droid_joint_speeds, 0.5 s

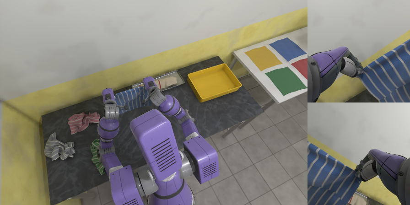R joints 71 18 -30 117 7 -98 35, 575 -113 402, 49 -3 -87, 87 -4 49, 0, tips 15 42 123, 22 52 126, 4 51 125, -13 47 121. L joints 67 15 -21 115 10 -93 24, 586 119 403, 49 -3 -87, -87 4 -49, 0, tips 16 -42 124, 23 -54 127, 7 -51 125, -13 -47 122. Torso joints 499. Base. Camera -34 85 1308, 45 -19 -87, -38 -92 0

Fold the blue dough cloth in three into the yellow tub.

[0.00, 0.00, 0.00, 0.00, 0.00, 0.00, 0.00, 1.00, 0.000, 0.000, 0.000, 0.000, 0.000, 0.000, 0.000, 0.000, 0.000, 0.000, 0.000, 0.000, 0.00, 0.00, 0.00, 0.00, 0.00, 0.00, 0.00, 1.00, 0.000, 0.000, 0.000, 0.000, 0.000, 0.000, 0.000, 0.000, 0.000, 0.000, 0.000, 0.000, 0.000, 0.000, -0.099, 0.000]
